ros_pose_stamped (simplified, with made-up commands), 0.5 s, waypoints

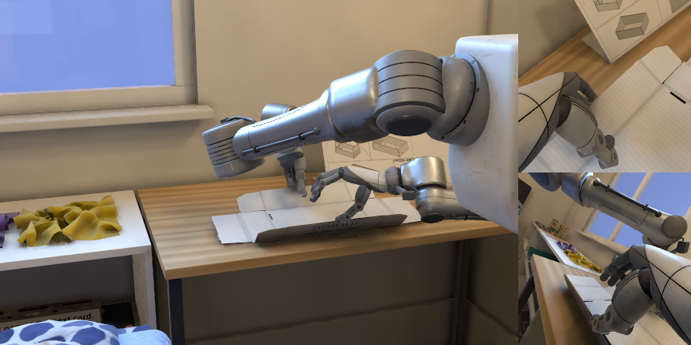R 523 173 845, 29 58 -76, 48 60 64, 58, tips 13 14 133, 25 89 135, 6 89 135, -11 89 131. L 720 153 815, -28 -14 -95, -91 37 21, 29, tips 15 -21 122, 16 -85 125, 6 -47 80, -11 -43 71. Base. Camera -709 713 1305, 92 -28 -27, -29 -96 -1
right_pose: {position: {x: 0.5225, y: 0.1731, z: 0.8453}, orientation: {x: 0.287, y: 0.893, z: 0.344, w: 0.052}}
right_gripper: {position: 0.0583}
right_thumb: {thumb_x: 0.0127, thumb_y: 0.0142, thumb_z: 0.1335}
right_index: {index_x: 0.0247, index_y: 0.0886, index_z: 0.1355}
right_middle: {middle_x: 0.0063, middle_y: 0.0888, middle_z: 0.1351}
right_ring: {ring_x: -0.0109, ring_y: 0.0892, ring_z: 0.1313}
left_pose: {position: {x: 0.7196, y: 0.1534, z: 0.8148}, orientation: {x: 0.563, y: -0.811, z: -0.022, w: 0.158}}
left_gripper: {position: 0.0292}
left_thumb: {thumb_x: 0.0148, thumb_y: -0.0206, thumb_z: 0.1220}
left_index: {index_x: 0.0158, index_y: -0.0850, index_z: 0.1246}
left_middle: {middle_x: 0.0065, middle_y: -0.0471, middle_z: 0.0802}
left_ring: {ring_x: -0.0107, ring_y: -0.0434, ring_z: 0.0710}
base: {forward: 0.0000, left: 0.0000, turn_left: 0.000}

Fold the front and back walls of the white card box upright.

right_pose: {position: {x: 0.5258, y: 0.1723, z: 0.8453}, orientation: {x: 0.283, y: 0.894, z: 0.344, w: 0.056}}
right_gripper: {position: 0.0545}
right_thumb: {thumb_x: 0.0130, thumb_y: 0.0180, thumb_z: 0.1337}
right_index: {index_x: 0.0247, index_y: 0.0888, index_z: 0.1355}
right_middle: {middle_x: 0.0063, middle_y: 0.0889, middle_z: 0.1351}
right_ring: {ring_x: -0.0109, ring_y: 0.0891, ring_z: 0.1313}
left_pose: {position: {x: 0.7166, y: 0.1534, z: 0.8147}, orientation: {x: 0.562, y: -0.811, z: -0.021, w: 0.161}}
left_gripper: {position: 0.0136}
left_thumb: {thumb_x: 0.0150, thumb_y: -0.0205, thumb_z: 0.1226}
left_index: {index_x: 0.0180, index_y: -0.0721, index_z: 0.1205}
left_middle: {middle_x: 0.0067, middle_y: -0.0470, middle_z: 0.0801}
left_ring: {ring_x: -0.0107, ring_y: -0.0434, ring_z: 0.0718}
base: {forward: 0.0000, left: 0.0001, turn_left: 0.000}
